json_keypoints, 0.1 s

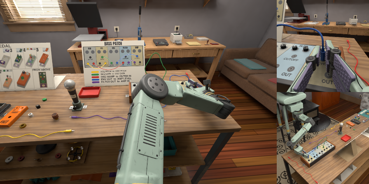R 858 -353 934, 98 18 -9, 18 -98 1, 10. Base. Head -4 36. Camera 244 -6 1336, 81 -6 -59, -7 -100 0
{"arm": {"points": [740.6, -374.1, 944.8, 855.5, -338.0, 934.1, 860.9, -367.5, 934.3]}, "base": [0.0, 0.0, 0.000], "head": [-0.070, 0.628]}

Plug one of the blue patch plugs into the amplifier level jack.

{"arm": {"points": [740.3, -373.5, 946.7, 856.0, -342.0, 936.0, 859.7, -361.7, 936.1]}, "base": [0.1, -0.1, 0.000]}
